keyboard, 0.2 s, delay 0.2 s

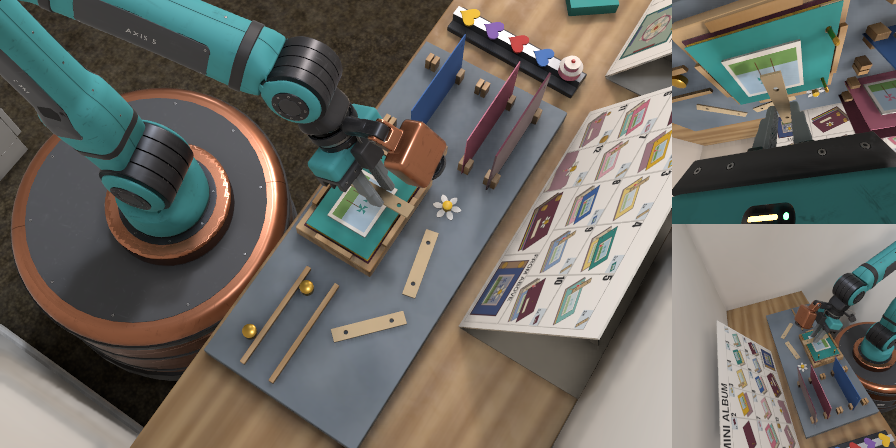R 6 1025 462, 42 86 -29, 56 1 83, 19. Base. Camera 1140, -5 93 37, 100 5 0

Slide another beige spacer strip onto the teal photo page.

> d2 f9 w8 x19
